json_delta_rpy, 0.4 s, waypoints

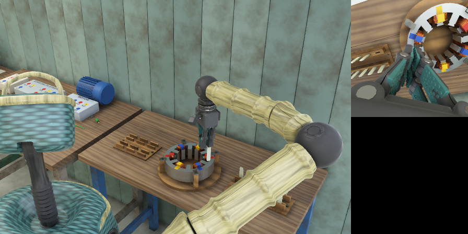R 687 -277 190, 0 -1 -100, 80 60 0, 1. Camera -533 -434 1007, 85 19 -50, 21 -98 -1

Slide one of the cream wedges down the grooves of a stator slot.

{"arm": {"position": {"x": 10.1, "y": 31.5, "z": -9.0}, "rotation": {"roll": 0.0, "pitch": 0.1, "yaw": 15.0}, "grip": 0.00}}
